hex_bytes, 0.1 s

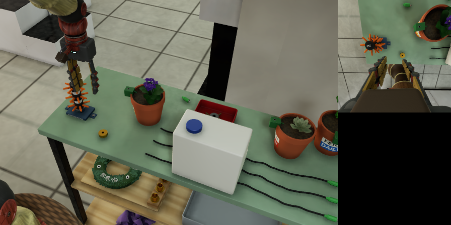R -263 710 837, -1 100 0, 94 1 -33, 50. Base. Camera 914, 1 70 71, 100 -1 0

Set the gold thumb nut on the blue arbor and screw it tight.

79B8A38A18008008009EC800800800
